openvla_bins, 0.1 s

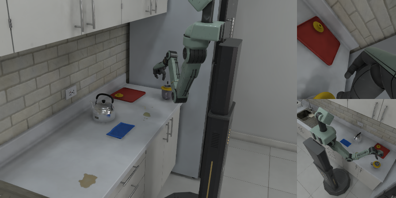R 95 -173 2366, 14 75 64, -81 -29 51, 23, tips 19 27 148, 20 85 150, 8 53 89, -13 48 80. Base. Camera 1832, 4 -92 -39

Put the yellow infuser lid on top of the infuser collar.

110 132 130 127 122 125 62 128 128 128 128 128 128 128 128 128 128 128 128 128 128 128
